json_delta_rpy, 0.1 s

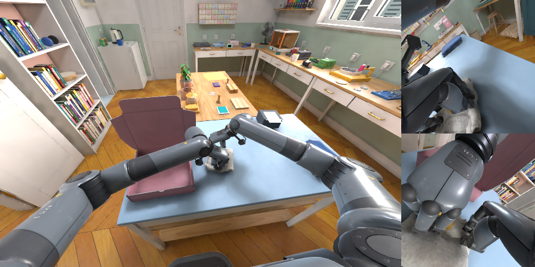R 578 -161 25, 0 0 -100, 28 96 1, 6, tips 16 28 124, 24 50 125, 6 52 125, -13 47 121. L 474 -153 25, -2 -1 -100, 3 100 -1, 0, tips 14 -36 124, 24 -48 124, 6 -53 125, -13 -50 122. Base. Head -9 43. Camera 130 -12 580, 72 -11 -68, -15 -99 0

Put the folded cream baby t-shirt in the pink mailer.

{"right": {"position": {"x": -0.4, "y": -0.1, "z": 4.8}, "grip": 0.00}, "left": {"position": {"x": -0.2, "y": 0.3, "z": 5.7}}}
